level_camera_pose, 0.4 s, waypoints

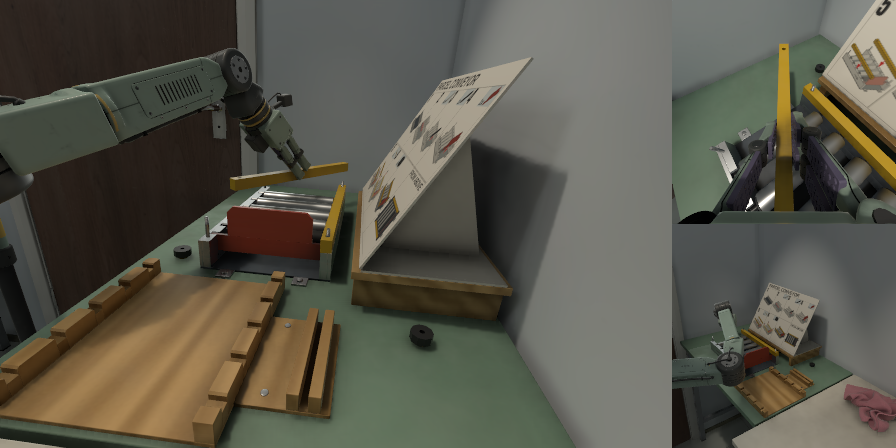R -80 151 740, 45 71 53, 76 0 -65, 17. Base. Camera 268, 3 36 93, 100 -7 0
R480538435545571553576500435017 B500500500

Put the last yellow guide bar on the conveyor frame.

R466534420524572566594501465008
